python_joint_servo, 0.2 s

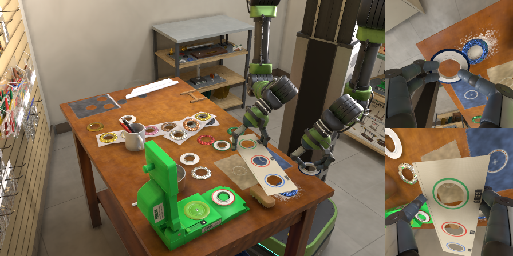R joints -44 11 108 -48 -97 -120, 481 25 103, 17 -7 -98, -84 51 -18, 80, tips 0 -51 145, 12 46 145, -12 46 145. L joints 12 -10 130 33 -95 132, 411 231 79, 0 1 -100, 69 -72 -1, 31, tips 0 24 129, 12 -24 131, -12 -23 130. Torso joints 599. Base. Camera 1387 571 827, -63 -57 -53, -67 74 1
right.servo_j([-0.774, 0.184, 1.886, -0.843, -1.692, -2.093])
right.gripper.move(0.080)
right.move_thumb(0.000, -0.051, 0.145)
right.move_index(0.012, 0.046, 0.145)
right.move_middle(-0.012, 0.046, 0.145)
left.servo_j([0.206, -0.179, 2.270, 0.570, -1.656, 2.308])
left.gripper.move(0.031)
left.move_thumb(0.000, 0.024, 0.129)
left.move_index(0.012, -0.024, 0.131)
left.move_middle(-0.012, -0.023, 0.130)
torso.move(0.599)
base.move(0.000, 0.000, 0.000)

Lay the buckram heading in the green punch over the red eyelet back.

right.servo_j([-0.734, 0.216, 1.844, -0.825, -1.659, -2.109])
right.gripper.move(0.065)
right.move_thumb(0.000, -0.020, 0.141)
right.move_index(0.012, 0.027, 0.145)
right.move_middle(-0.012, 0.027, 0.145)
left.servo_j([0.206, -0.178, 2.269, 0.570, -1.656, 2.308])
left.gripper.move(0.016)
left.move_thumb(0.000, 0.018, 0.127)
left.move_index(0.012, -0.020, 0.129)
left.move_middle(-0.012, -0.020, 0.129)
